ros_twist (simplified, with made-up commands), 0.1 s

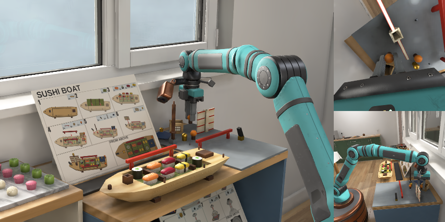R 966 -242 70, 0 -1 -100, -99 16 0, 23. Camera -448 1063 596, 74 -62 -25, -64 -77 2

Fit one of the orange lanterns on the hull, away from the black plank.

twist: {linear: {x: -0.160, y: 0.160, z: 0.084}, angular: {x: -0.04, y: 0.01, z: -0.07}}
gripper: {position: 0.018}
